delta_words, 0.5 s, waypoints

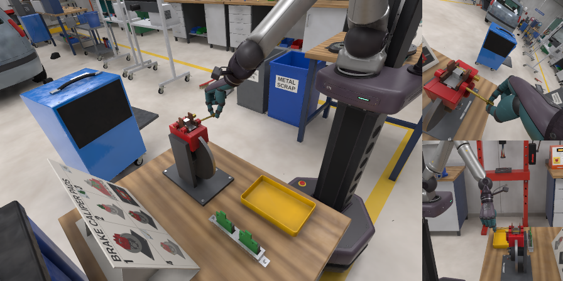R -28 411 685, -12 99 -11, -70 0 72, 0, tips 15 36 124, 16 58 125, 6 45 63, -10 43 56, -22 41 51. Base. Camera 1450, -6 61 79, 100 10 0

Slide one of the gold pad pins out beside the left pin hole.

R down 1 tipnear 1 tipleft 1 open 11t500492500i499507500m500499504r500498504l500499503 B500500500
